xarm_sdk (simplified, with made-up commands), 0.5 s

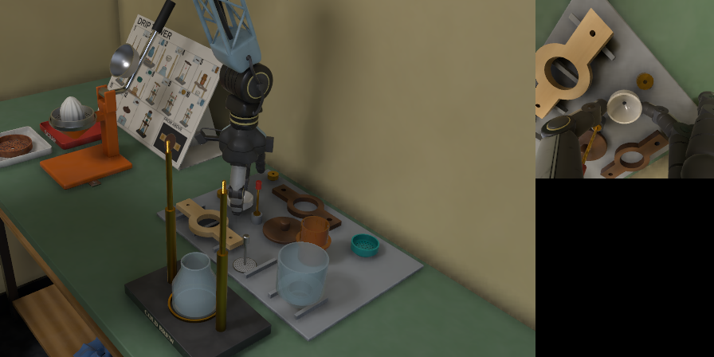R 696 314 39, -1 0 -100, 35 94 0, 53, tips 0 -40 176, 30 119 162, 0 36 178, -30 119 162. Base. Camera 448 -808 771, 23 83 -51, 97 -23 6
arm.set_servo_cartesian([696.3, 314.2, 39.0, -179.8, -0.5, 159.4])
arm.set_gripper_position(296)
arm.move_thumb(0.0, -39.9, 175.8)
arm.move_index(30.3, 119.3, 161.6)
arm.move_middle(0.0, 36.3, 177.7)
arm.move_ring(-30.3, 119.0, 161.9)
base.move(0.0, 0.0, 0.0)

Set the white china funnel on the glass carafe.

arm.set_servo_cartesian([692.5, 305.0, 130.1, -179.8, -0.4, 159.4])
arm.set_gripper_position(212)
arm.move_thumb(0.0, -30.2, 173.9)
arm.move_index(30.3, 104.7, 171.6)
arm.move_middle(0.0, 23.4, 175.3)
arm.move_ring(-30.3, 104.5, 171.9)
base.move(0.1, 0.0, 0.0)
